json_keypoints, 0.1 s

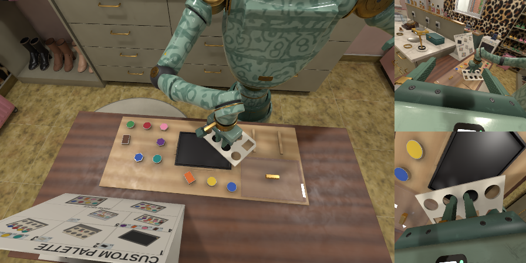R 457 -177 866, 1 0 -100, -68 -73 -1, 19. L 401 208 1197, 54 -81 -22, -83 -55 -2, 110. Base. Camera 782 -223 1484, -50 -6 -86, -9 100 -2
{"right": {"points": [456.2, -177.2, 986.0, 470.7, -162.7, 866.2, 444.3, -190.9, 865.8]}, "left": {"points": [336.3, 304.9, 1222.7, 347.4, 171.6, 1195.6, 455.6, 243.5, 1198.1]}, "base": [0.0, 0.0, 0.000]}

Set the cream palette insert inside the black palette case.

{"right": {"points": [465.3, -199.7, 984.5, 470.7, -189.7, 864.6, 461.9, -208.2, 864.4]}, "left": {"points": [336.3, 304.7, 1222.7, 347.4, 171.4, 1195.6, 455.6, 243.3, 1198.0]}, "base": [0.0, -0.1, 0.001]}
